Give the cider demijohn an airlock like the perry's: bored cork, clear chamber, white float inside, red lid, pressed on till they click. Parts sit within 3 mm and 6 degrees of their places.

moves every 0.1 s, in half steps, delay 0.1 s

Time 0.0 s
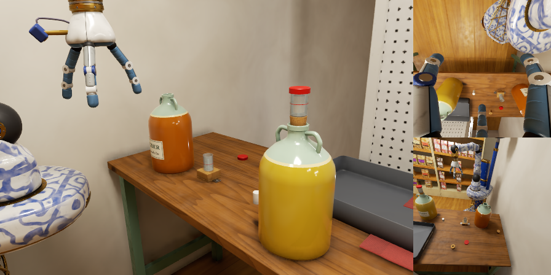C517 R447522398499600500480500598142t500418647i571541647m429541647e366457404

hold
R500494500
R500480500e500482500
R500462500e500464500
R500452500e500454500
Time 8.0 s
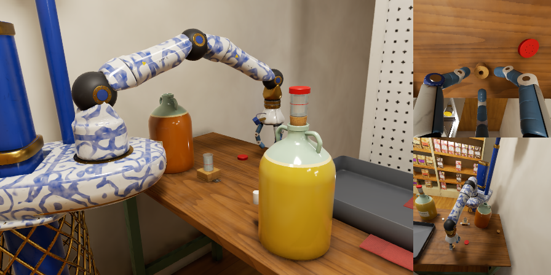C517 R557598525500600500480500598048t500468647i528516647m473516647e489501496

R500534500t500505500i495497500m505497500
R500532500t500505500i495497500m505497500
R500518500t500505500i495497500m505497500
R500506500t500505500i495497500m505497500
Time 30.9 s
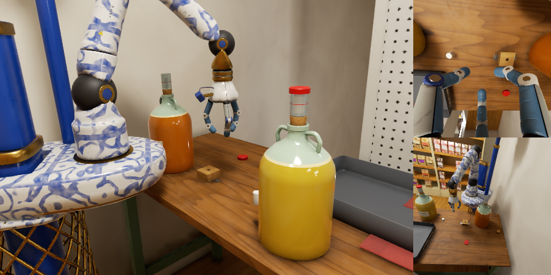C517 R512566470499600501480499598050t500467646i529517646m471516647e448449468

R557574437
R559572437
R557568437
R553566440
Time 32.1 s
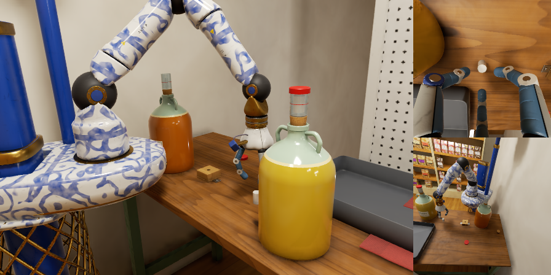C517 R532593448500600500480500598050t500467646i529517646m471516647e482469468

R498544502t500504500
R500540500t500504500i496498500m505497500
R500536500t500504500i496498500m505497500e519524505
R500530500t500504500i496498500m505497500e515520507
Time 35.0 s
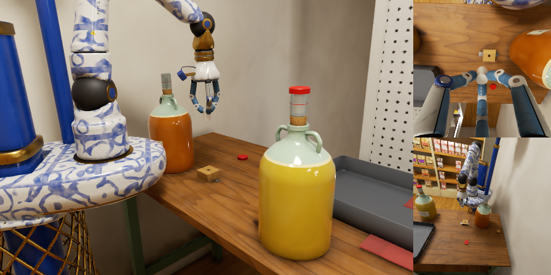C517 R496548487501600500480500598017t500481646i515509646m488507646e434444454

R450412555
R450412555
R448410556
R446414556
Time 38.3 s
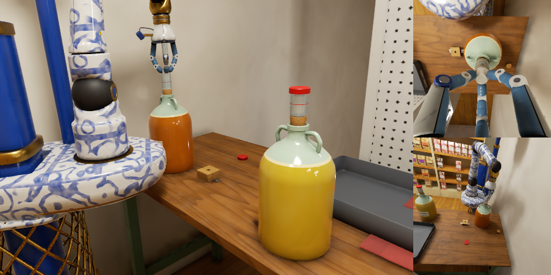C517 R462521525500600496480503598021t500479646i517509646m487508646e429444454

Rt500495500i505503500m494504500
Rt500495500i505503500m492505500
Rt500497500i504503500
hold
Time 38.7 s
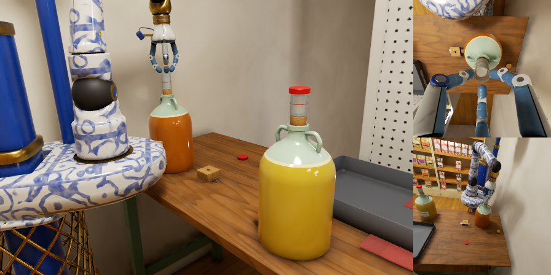C517 R462521525500600497480503598033t500474646i522512646m480511646e429444454

hold
hold
R521488506500498500500t500497500i503502500m497502500
R545480512t500491500i507505500m492505500
R574492519500496500500t500486500i512507500m488507500
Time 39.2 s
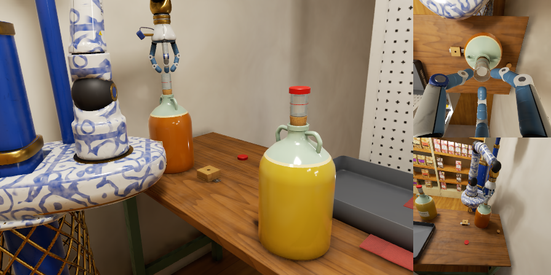C517 R463520526500600497479503598037t500473646i523513646m477513646e430444455

R591512523500494500500
R598534523500494500500e516518576
R590550519502494498500
R578568517502494498500
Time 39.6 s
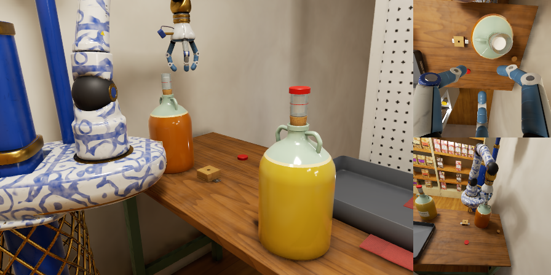C517 R481522530499600496476504597063t500460647i534520646m466520646e433447468

R569580512502496498500
R561590508502496498500
R552594507502494498500
R548596506502494498500
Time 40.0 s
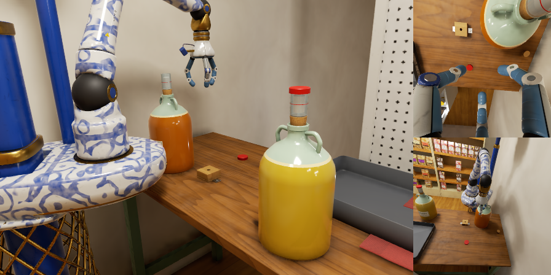C517 R496538532499600497472503596065t500459646i535520646m465520646e439452481

R548598504502494498500
R552596505504494499500e541540547
R554592505504494499500
R558590508502494498500
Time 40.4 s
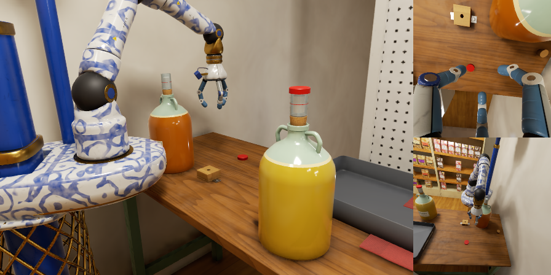C517 R507558533500600498468502595065t500459646i535520646m465520646e448460492

R561588510502494498500
R563586511
R561586512504496499500
R555590511504494499500
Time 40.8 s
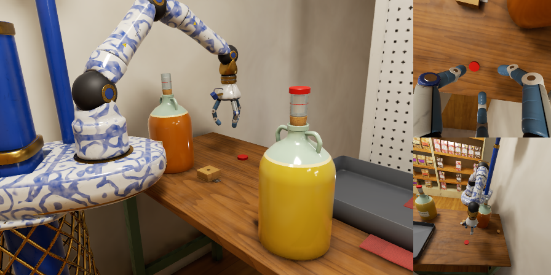C517 R520577535500600498464502593065t500459646i535520646m465520646e460472500

R543588509502494498500e547568524
R525574506502496498500e531554519
R514556502502498498500e520536512
R504530501
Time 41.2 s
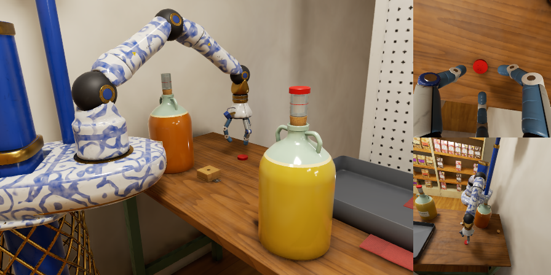C517 R529595537499600499460501592065t500459646i535520646m465520646e471486505

hold
hold
hold
hold
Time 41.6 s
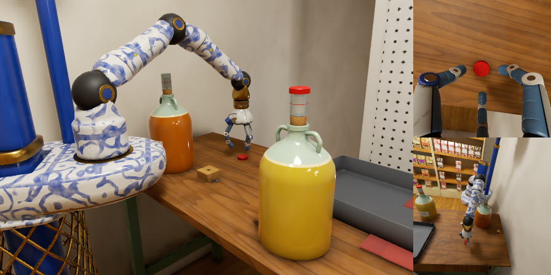C517 R530599537500600500460500592065t500459646i535520646m465520646e472488505

hold
R502518500t500505500i496498500m504498500
R504538501
R504544501t500505500i496498500m504498500
R504538501t500505500i496498500m503498500
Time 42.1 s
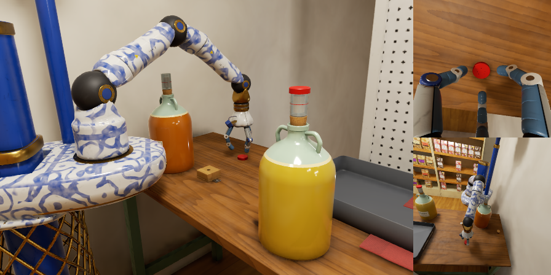C517 R530603537500600500460500592059t500463647i533519647m468519646e473491506

R502534500t500505500i496498500m503498500
R500530500t500505500i496498500m503498500
R500518500t500505500i496498500m503498500
Rt500505500i496498500m503498500
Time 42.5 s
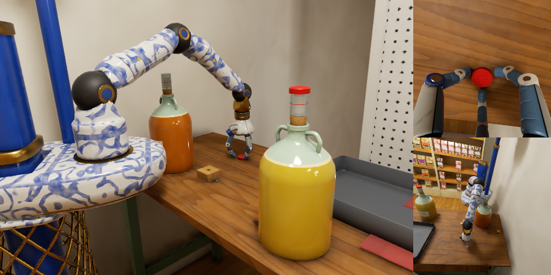C517 R530610537500600500460500592049t500469646i529517646m471517646e475496507

Rt500505500i496498500m503498500
Rt500505500i496497500m503498500
Rt500505500i496497500m503498500
Rt500501500i499499500m500500501
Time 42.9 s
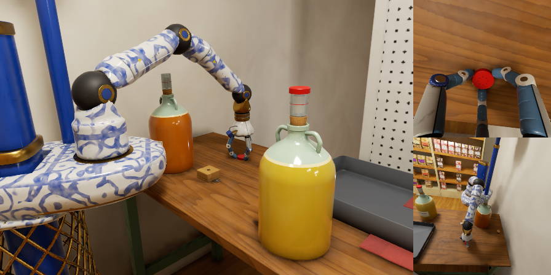C517 R530611537500600500460500592040t500474647i525515647m475515646e475496507

Rt500504498i494496498m505497498
Rt500508496i489493495m511494495
R498496500t500511495i486492494m514492494
R492472499t500510496
R482444497
R468420495e461436489
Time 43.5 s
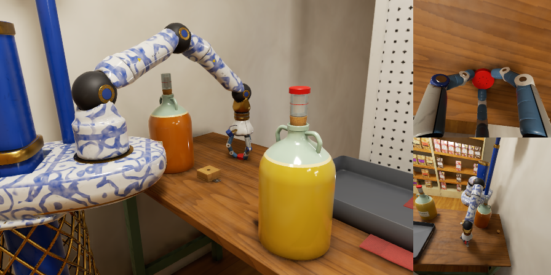C517 R530609537500600500460500592037t500476646i524514646m476514646e475494507

R457408493e448424483
R451402492e445424479
R449402491e444426472
R448400493e444430468
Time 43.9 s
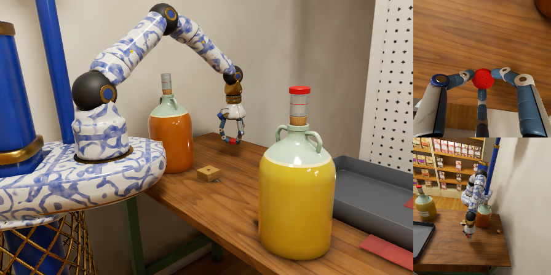C517 R521591536501600501460500592037t500476646i524514646m476514646e465479503

R450400494e445436466
R450400494
R450400494498498502500
R450398494
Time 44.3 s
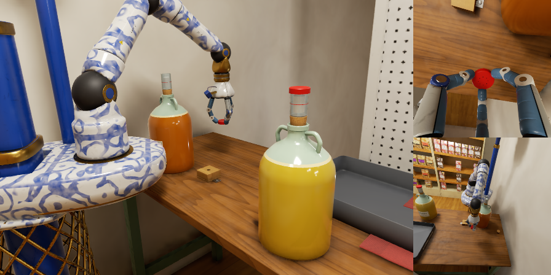C517 R511570535501600501460500592037t500476646i524514646m476514646e453465495

R450398494
R450398496
R452400496
R450402494
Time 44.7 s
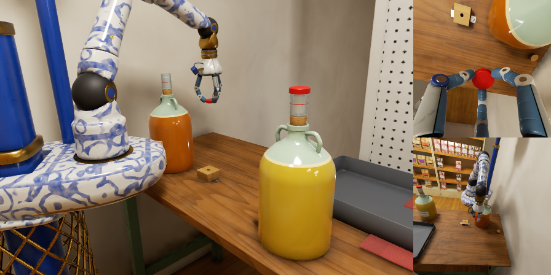C517 R500548534501600501459500591036t500476646i524514646m476514646e443454484

R446402493
R443404490
R439406488
R432412482
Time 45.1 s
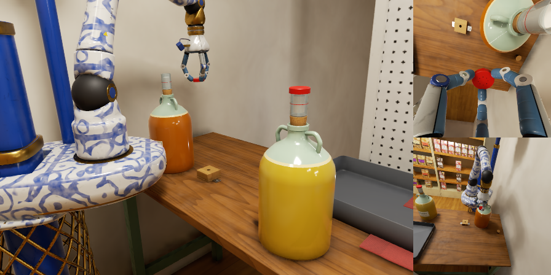C517 R489528532500600500460500591036t500476646i524514646m476514646e436448472

R424422479
R417434474
R416446470
R429462474
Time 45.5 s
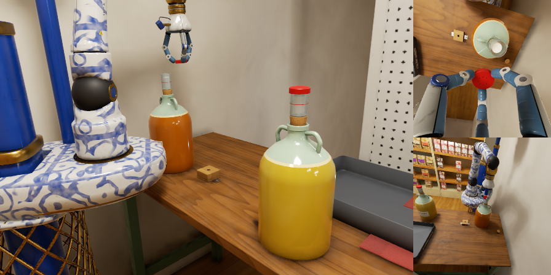C517 R473512528500600500459500591036t500476646i524514646m476514646e431444458

R446474481
R471486489
hold
hold
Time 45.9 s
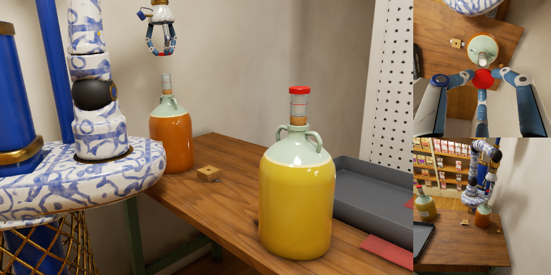C517 R462506524500600500459500591036t500476646i524514646m476514646e429443449

hold
R500522500
R500544500500500502500
R502552502499500504500
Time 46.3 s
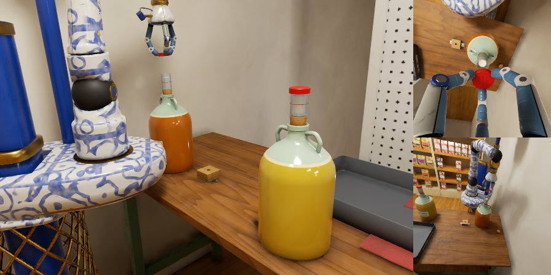C517 R462507524500600500459500591036t500476646i524514646m476514646e429444449

R502552500499500504500i486494494
R500546500
R500538500
R500532500
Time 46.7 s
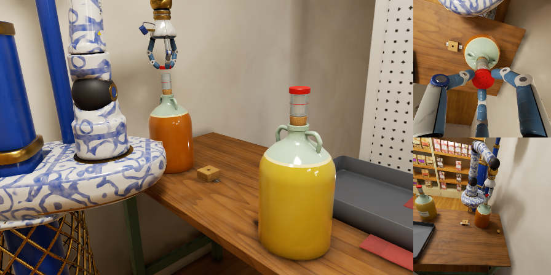C517 R462518524497600499459500591036t500476646i523514646m476514646e429444451

R500524500
R500512498
R500504500
Rt500509497i487492495m513494495
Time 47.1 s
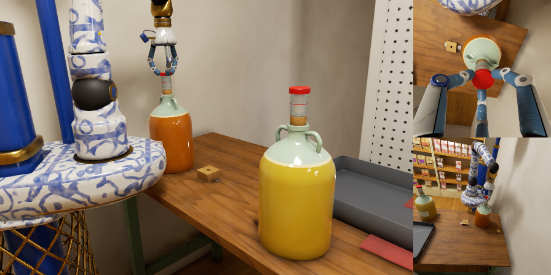C517 R462523524497600499460500591036t500476646i523514646m476514646e429444452

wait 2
R500504500
R502508500
R500512500
R500514500
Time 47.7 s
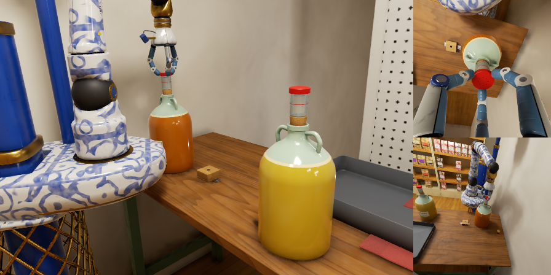C517 R462524524497600500460499591037t500476646i523514646m476514645e429444452

R500516500
R500518500
hold
hold
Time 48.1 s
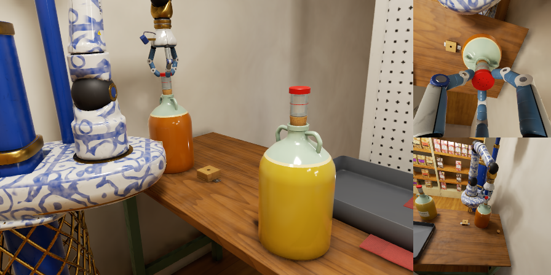C517 R462525524497600500460499591036t500476646i523514646m477513645e429444453

hold
hold
R500508500t500510496i488491495m511493496
R500504500
R500500500
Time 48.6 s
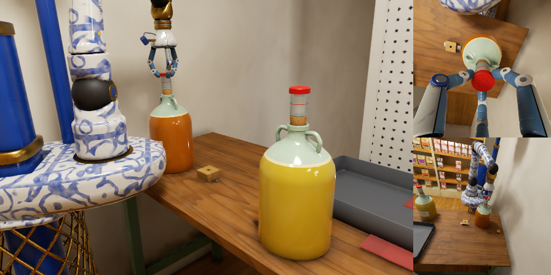C517 R462525524497600500460499591036t500476646i523514646m477514645e429444453

R500498500
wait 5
R500502500
hold
hold
Rt500509497i489493496m509495497
R500502500t500506498i492494497m506496498
Rt500505499i495496498m504498499
Rt500504499i496496499m503498500
R500500500t500503499i497497499m502499500
R500498500t500502499i498498499m501499500
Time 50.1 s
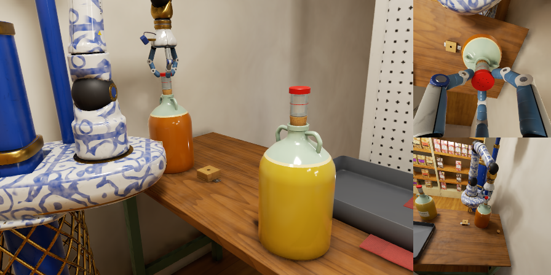C517 R462525524497600499460499591038t500475646i524515646m476514646e429444453

R500496500m501500500
R500494500i498498500
Rt500502500i499498500
Rm501500500
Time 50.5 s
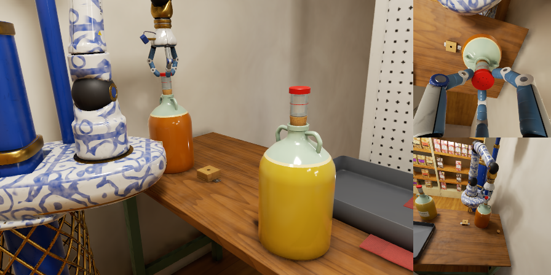C517 R462524524497600499460500591039t500474647i525515647m475514646e429444452

hold
Ri498499499m500499500
Rt500501499i499499499
Rt500501500i499500500m501500500
Rt500499500i501500500m500501500
Rt500499500i501501500m499501500
Rt500498500i502501500m498501500
Rt500497500i503501500m497502500
Rt500493500i505503500m495503500
Rt500492500i505503500m495503500
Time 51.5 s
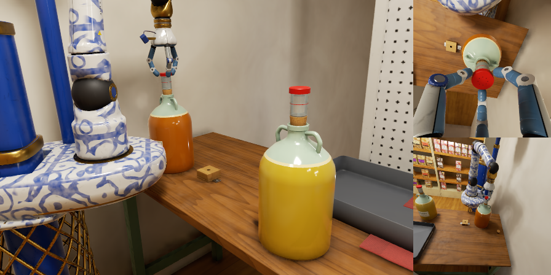C517 R462524524497600499460500591046t500471647i528516647m473516647e429444452

Ri503502500m497502500
Rt500498499
hold
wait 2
R499472496t500497500i502501500m497501500
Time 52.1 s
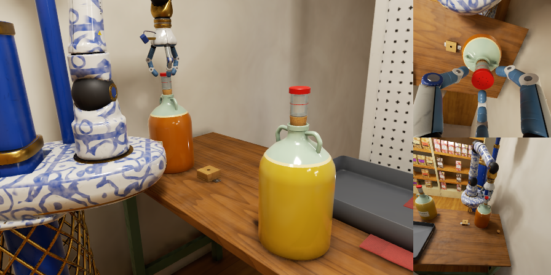C517 R462524524497600499460500591056t500464646i531518647m469518647e429444452

R495444491t500491500i507504500m493504500
R491426480t500491500i508504500m492504500
R487422471e503500460
R487430469
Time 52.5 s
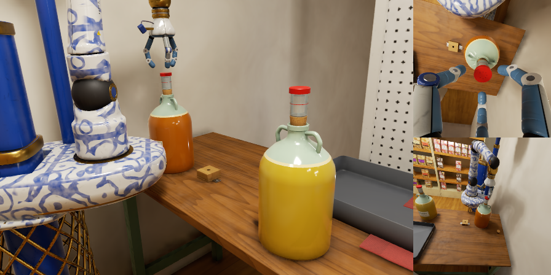C517 R461514522498600500460499591069t500457646i536521647m464521647e429443448

R490446476
R494470487
hold
hold
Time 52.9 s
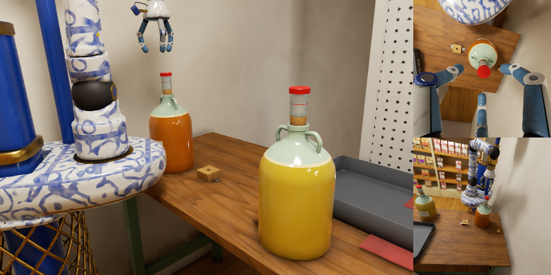C517 R459503517498600500459499591074t500455646i539522647m461522647e429444442

hold
hold
hold
hold
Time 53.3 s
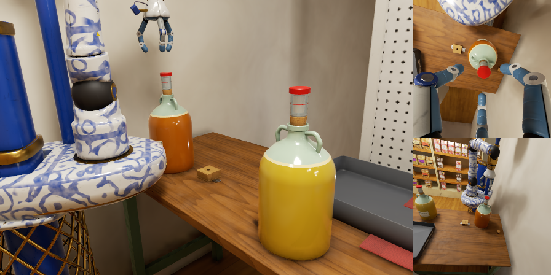C517 R459503517497600499459499591074t500455646i539522647m461522647e429444442

hold
hold
hold
hold
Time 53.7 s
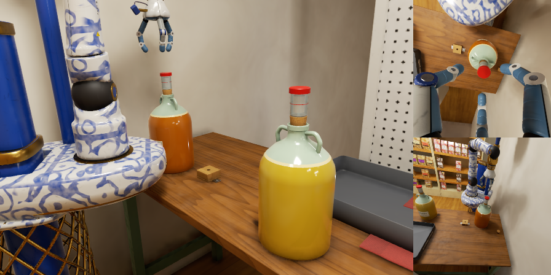C517 R459503517497600499459500591074t500455646i539522647m461522647e429444442

hold
hold
hold
hold
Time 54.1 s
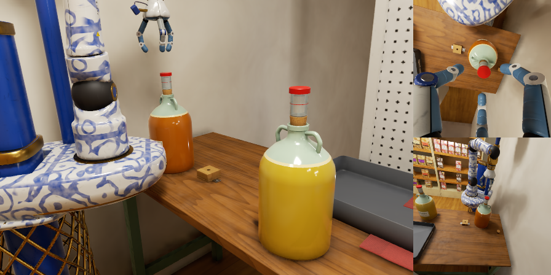C517 R459503517497600499459500591074t500455646i539522647m461522647e429444442

done
